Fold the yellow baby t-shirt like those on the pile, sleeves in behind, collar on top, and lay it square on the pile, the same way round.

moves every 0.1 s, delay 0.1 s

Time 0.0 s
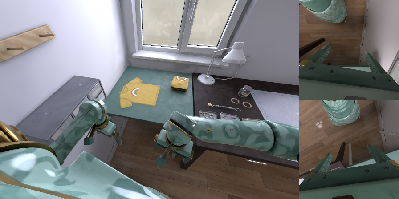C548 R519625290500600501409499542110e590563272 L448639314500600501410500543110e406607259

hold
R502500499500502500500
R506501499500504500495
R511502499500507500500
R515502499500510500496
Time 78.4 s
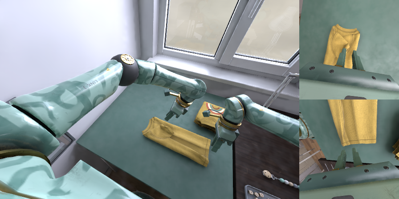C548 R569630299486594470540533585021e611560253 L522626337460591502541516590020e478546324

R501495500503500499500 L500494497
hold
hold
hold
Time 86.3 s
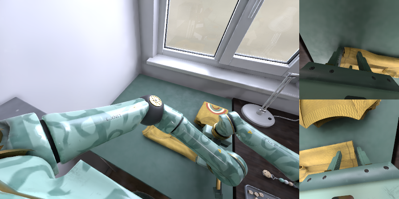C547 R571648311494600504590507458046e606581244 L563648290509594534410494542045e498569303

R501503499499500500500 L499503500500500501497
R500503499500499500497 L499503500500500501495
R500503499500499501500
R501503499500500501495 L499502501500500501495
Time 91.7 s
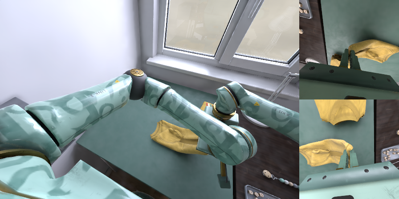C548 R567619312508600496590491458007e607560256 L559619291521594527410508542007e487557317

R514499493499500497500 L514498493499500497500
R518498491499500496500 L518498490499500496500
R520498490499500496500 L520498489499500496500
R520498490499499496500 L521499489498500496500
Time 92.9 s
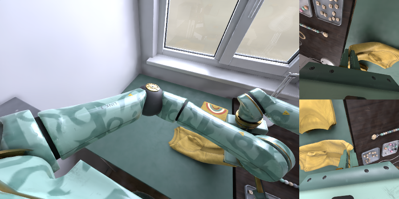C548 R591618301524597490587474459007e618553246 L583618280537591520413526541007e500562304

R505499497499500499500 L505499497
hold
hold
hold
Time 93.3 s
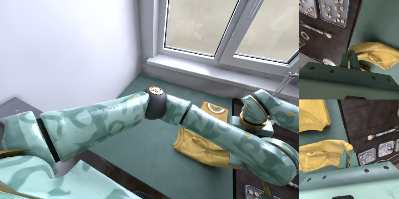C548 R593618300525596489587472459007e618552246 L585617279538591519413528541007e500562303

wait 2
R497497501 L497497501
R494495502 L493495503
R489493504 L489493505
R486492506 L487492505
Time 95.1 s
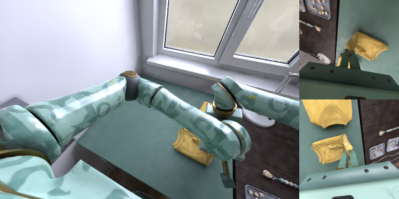C548 R570614311525596488587472459007e603551263 L562614290539590520413528541007e480561321

R485509506 L485509506
R487510506 L487509506500499501500
R489508505501500500500 L490508505
R492506503 L492506503
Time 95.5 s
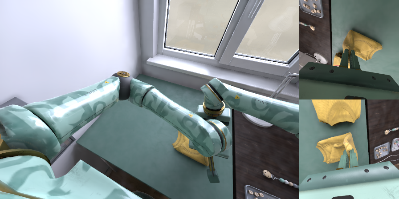C548 R564618313525596488587472459007e598554266 L556618292538590520413528540007e475563322

hold
R499500500
L500500499
hold
hold
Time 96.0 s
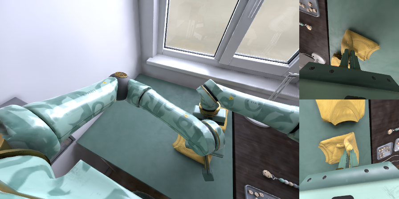C548 R563619314525596489587473459007e597554267 L555620293538590520413528540007e473564323

hold
Le503489503
Le508472505
L500499499e512461504
Le513459501
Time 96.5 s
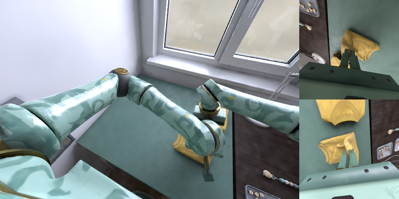C548 R563619314525596489587473459007e597554266 L555619293538590520413528540007e476554324

L500499499e514459498
Le515459495
Le514462493
Le510477494
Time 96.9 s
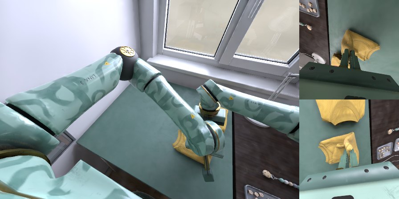C548 R563620314525596489587473459007e597554267 L555620293538590521413528541007e483537322

hold
hold
hold
hold
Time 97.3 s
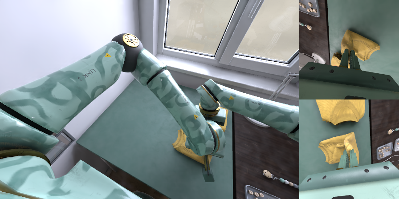C548 R563619314525596489587473459007e597554267 L555619293538590520413527541007e484535321

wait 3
R498502501500500499500 L498501500500500499500
R496504502 L496503501
R493505503499500499500e491498506 L494505503499500499500
R493507504e490498507 L492507504
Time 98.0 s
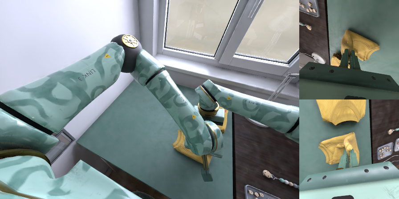C548 R562620314526596489587472459007e595554268 L554620294539590520413528541007e482536323

R492508505500500499500 L491509504
R491510505500500499500 L491510504500500499500
R491510505500500499500 L492510504499500498500
R492510505499500499500 L492510504
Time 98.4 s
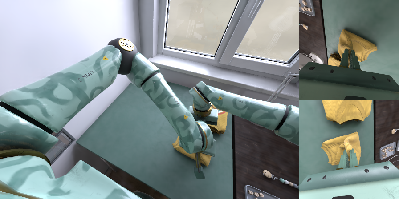C548 R558624317527595488586470459007e590556271 L550624296540590519413530540007e478540325

R492510504499500499500 L492510504499500499500
R493511504500500498500 L492510505
R493511504500500498500 L492511504499500498500e486516505
R493511505499500498500 L493511504499500497500e482522505
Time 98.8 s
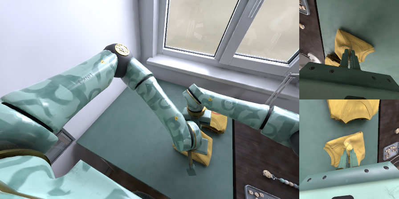C548 R555629319529595487586468459007e584559273 L547629298541589518414532540007e473545327

R493511505499500498500 L493512504e483521504
R494511504500500498500 L494512504500500498500e488516502
R495512503500500498500 L494512504499500498500
R495512503499500498500e484502505 L495512503499500498500
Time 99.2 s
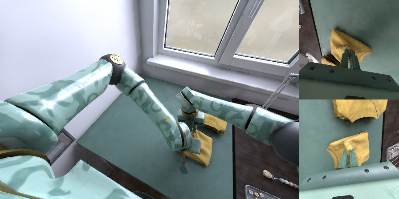C548 R552634321532594485585465460007e577562274 L544634300544588517415535540007e467552328

R495512502e485501504 L495512503
R496510502500499499500e489504502 L496511501499500499500
R498509501 L498509500
R499507501500500499500 L498507501500500499500e492512500
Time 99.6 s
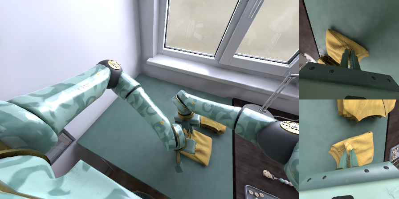C548 R550640322534593484584463461007e572563276 L542640301546587516416537539007e465556328

L499503501
hold
hold
hold
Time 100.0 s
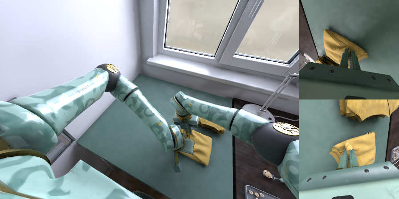C548 R550641322534593484584462461007e571564276 L542641301547587516416538539007e463558328

R500500500500500500513 L500500499500500500513
hold
hold
hold
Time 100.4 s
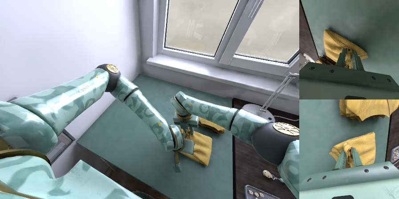C548 R550641322534593484584462461020e571564276 L542641301547587516416538539020e463559328

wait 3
R497498501501500502500 L497499502501500501500
R494497502502500503500 L494497503502500503500
R491495504503500505500 L490495505502500505500
R489492505503500507500 L489492505503500507500
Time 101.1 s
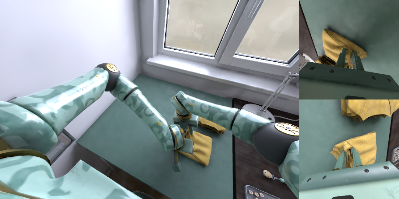C548 R549640323531594486585465460020e572564275 L540640302544588517415535540020e463556328

R489490505503500508500 L489490505504500508500
R490488504504500509500 L491488504504501509500
R493487502504500508500 L494487503503500508500
R497486501503500506500 L496486501503500506500
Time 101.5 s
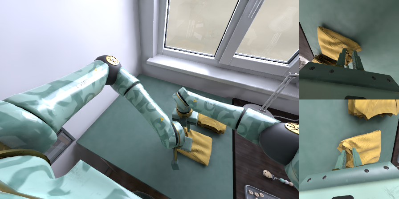C548 R544636325520598491588478459020e577562274 L536636304534592522412522542020e467549329

R498485501503500505500 L498486500503500506500
R499485501503500505500 L499485500503500506500
R500485500502500506500 L500484500502500505500
R500485499502500505500 L500485499502500505500
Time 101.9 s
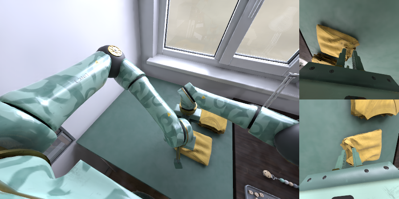C548 R543630325512599495590487458020e583560273 L535630304526593526410513542020e471541328

R499488500502500504500 L500488500502500504500
R500491500501500503500 L500491500501500503500
R500495500 L500495500
hold
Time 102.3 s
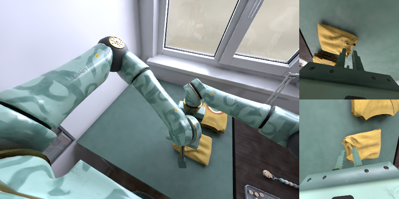C548 R544625325506600497590493458020e586559272 L535625305521594528410507542020e473537327

hold
hold
R504500495501500501500 L498499500501501501500
R508500491501500501504 L496497502502503503500
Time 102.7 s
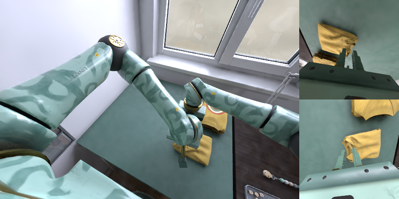C548 R544625325506600497591494458020e588559271 L535625305520594528410507543020e473537327

R514501487501501502500 L494495503502504504500
R517501485501501503504 L492495505502505505500
R518502483501500503500 L490494507503505506500
R519503482501500503503 L489493509503506507500
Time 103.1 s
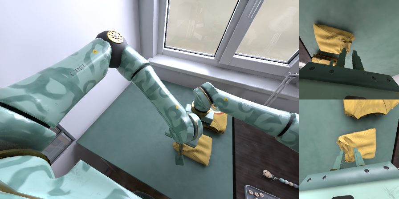C548 R551626319502600499590498457028e597560265 L532623307515594530413498549020e473534327

R518505482502500504500 L488492509503506507500e497486500
R517505483502500504503 L487491510503506506500e497485499
R516505484501500503500 L486492511503506506500e493487501
R515506485501500503500 L485492511502506507500
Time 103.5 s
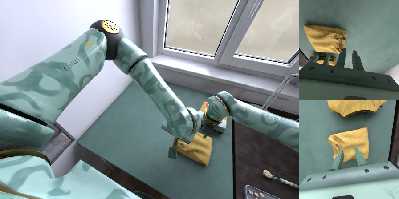C548 R558628312497600502590504457034e607562256 L526619312509594533418488556020e470528327

R514507486501501503500 L485491512502508507500
R514508486501501503500 L485490514501510508500
R513510486501501502500 L484490516500511508500
R512511487501501502500 L484490518500511507500
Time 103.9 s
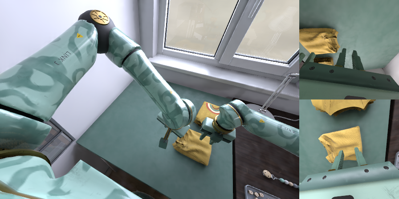C548 R565632306493600504590508456034e613565247 L519615318503594534429478567020e465524328

R510512488501501502500 L484490519501510507500
R509511490501501502500 L485491518501509506500
R507510492501501502500 L488492515500508505500
R504507494 L491494511500506504500
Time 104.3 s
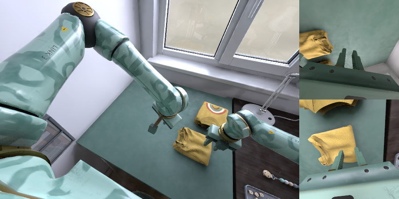C548 R569636302490599505589512455034e616568241 L513612325499594534441472576020e457521329

R502503497 L495496506
hold
hold
hold
R500500500 L503502498499503500503
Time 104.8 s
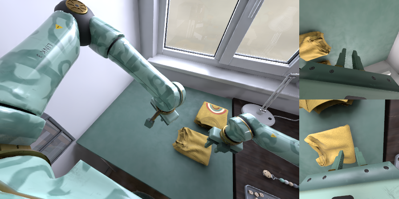C548 R569637301489599505589512455034e617568240 L512611327498594534443471577020e455520329

R500501499 L507504497498506499507
L512506496497508499500
R500502499 L515507495496510499505
R501502499 L517508493495512498500
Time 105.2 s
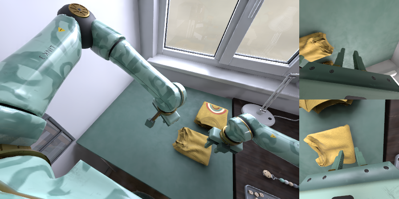C548 R569638301489599505589512455034e617568240 L516613326501595531451474583032e457524330

R501502499 L518509493495513497506
R500502499500500501500 L517509493495513498500
R500503499 L517509493495513498505
R501503499 L517509493495513498500
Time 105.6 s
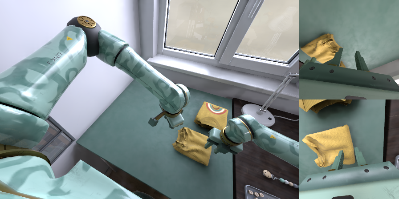C548 R570639301489599505588513455034e617569239 L523617323508597522467481593043e458530331

R501503499 L517509493495513497505
R500503499 L516508493495513497500
R500503499 L515508493495513498504
R500503499500499500500 L515509493495514497500
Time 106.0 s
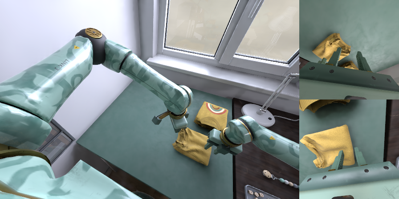C548 R570641300488599505588513455034e616570239 L531621320515598513486490598052e460537331

R500504500 L515509493496514496503
R499504500 L514508494497513496500
R499504499 L514508494498513496504
R500504499 L514508494498513495500
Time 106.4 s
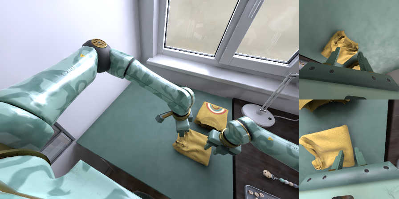C548 R570642300488599505589513456034e616571239 L537625317520598503506496600059e461544331

R500504500 L514508494497514495503
R500504500 L513508494497514495500
R500505500 L512508494498513495503
R500505499 L511507494498512495500
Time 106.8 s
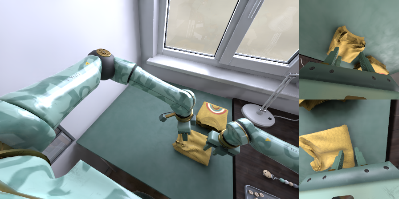C548 R570644300488599505589513456034e615572239 L543629315526596494526499597065e462550330

R500504499 L510507495498511496500
R500503500 L508505496498509497500
R500503500 L506504497499507498500
L503502498
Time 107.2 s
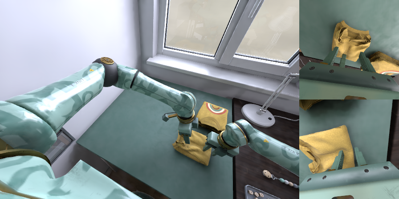C548 R570646300488599505589513456034e615573239 L547632313529595487541500591065e463555329

L501500499500501499500
hold
hold
hold
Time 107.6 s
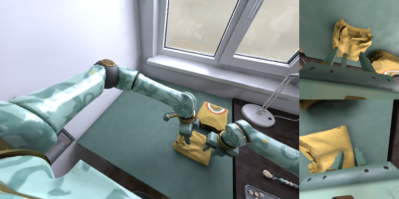C548 R570647300488599505589513456034e615573239 L548632312530594486543500590065e463555328

R500501499
R499502499
R499502500
R500502500
R500502499
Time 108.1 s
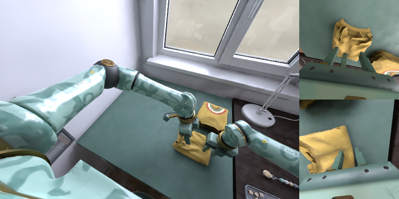C548 R570647300488599505589513456034e615573239 L548632312530594486543500591065e463555329

R500502499
hold
hold
R500502500
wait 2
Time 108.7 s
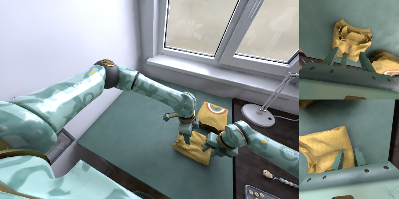C548 R570648300488599505589513456034e615573239 L548632313530594486542500591065e463555329

R500502499
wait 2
L501501499
L504503498
L506506497
L507507497
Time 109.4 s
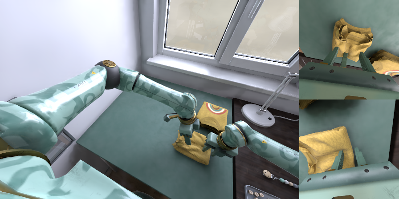C548 R570648300488599506589513456034e615573239 L549633312530594486543500591065e465557328

L506508497
L505510497499500499500
L503511498
L501512499
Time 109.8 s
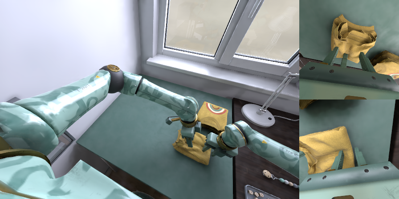C548 R570648300488599506589513456034e615573239 L551638311531594485543500590065e467560326

L500513500
L500513500500500500503
L499510500501500501500
L497506501
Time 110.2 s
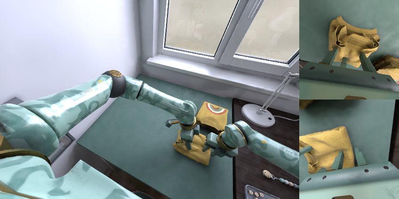C548 R570648300488599506589513456034e615573239 L551643311530594486543500590068e468563325

L493504503501500503500e501495501
L489502505502500505505
L487501506503500505500
L486501505502500505505
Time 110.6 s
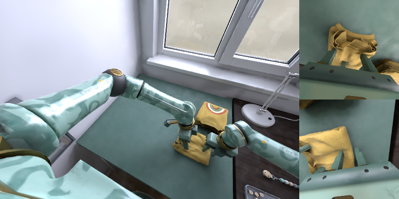C548 R570648301488599506589513456034e615573239 L547644313525596488543500590073e467561326

L486501505502500505500
L487501506502500505504
L487501506503500505500
L487501505503500505504
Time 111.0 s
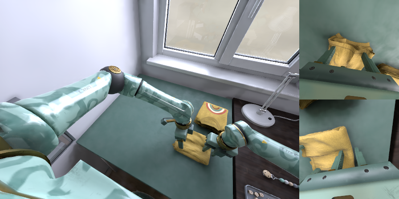C548 R570648300488599506589513456034e615573239 L542645315518598492543500590082e466559327

L487500505502500505500
L488500505502500505503
L487500505502500505500
L487501505502500505503
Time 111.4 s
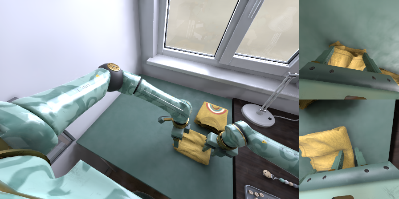C548 R570648300488599506589513456034e615573239 L536645317511599495542500591089e465557327

L487500505502500505500
L489500504502500505500
L491498504502500505500
L492496504502500504500
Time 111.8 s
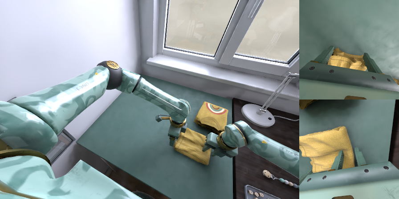C548 R570648300488599506589513456034e615573239 L531645320504600498542500591092e465555328

L492492503502500503500
L493490503501500503500
L494488503501500503500
L496488502501501503500
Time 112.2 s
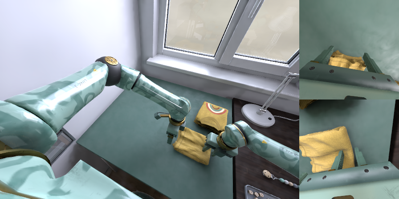C548 R570648300488599506589513456034e615573239 L528641321499600500542500591092e465552329

L497489501501501503500
L498492500501500502500
L499495500
hold
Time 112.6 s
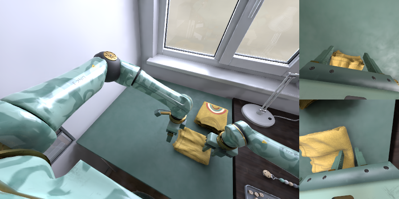C548 R570648301488599506589513456034e615573239 L527637321497600502542500591092e465549329

hold
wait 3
L496496501500500501500
L492492503501500502500
L487487506502500503500
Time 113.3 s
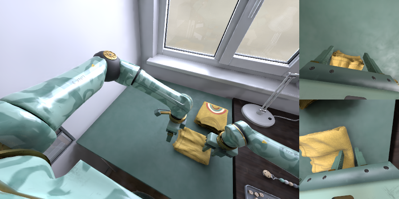C548 R570648300488599506589513456034e615573239 L526636322496600502542500591092e464547330

L483483507502500504500
L481480508502500505500
L481480509502501505500
L481480508502500505500
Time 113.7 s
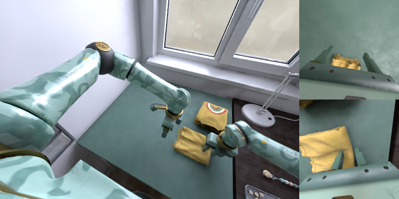C548 R570648300488599506589513456034e615573239 L519629325490599505542500591092e460540331

L481480508502500505500
L480480508502500505500
L480481508502500505500
L481481508502500505500e492479499
